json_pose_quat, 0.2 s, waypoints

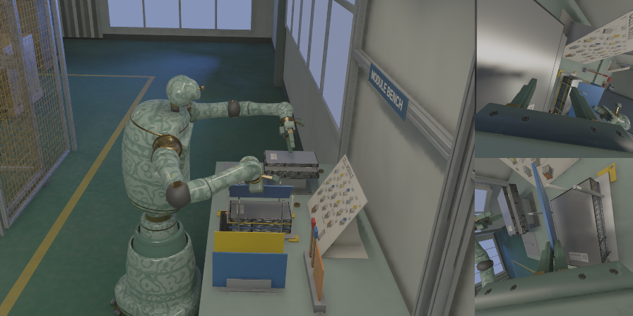R 483 -261 223, 25 65 -72, 0 -74 -67, 5. L 647 161 213, 15 -68 -71, 3 -72 70, 65. Base. Camera 387 -1964 1155, 0 90 -43, 100 1 2
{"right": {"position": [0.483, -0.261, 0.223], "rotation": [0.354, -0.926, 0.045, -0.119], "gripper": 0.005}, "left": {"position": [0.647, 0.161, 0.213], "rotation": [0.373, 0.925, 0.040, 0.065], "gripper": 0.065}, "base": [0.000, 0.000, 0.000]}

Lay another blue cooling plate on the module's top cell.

{"right": {"position": [0.483, -0.261, 0.224], "rotation": [0.358, -0.925, 0.045, -0.120], "gripper": 0.000}, "left": {"position": [0.645, 0.209, 0.213], "rotation": [0.430, 0.896, 0.060, 0.093]}}
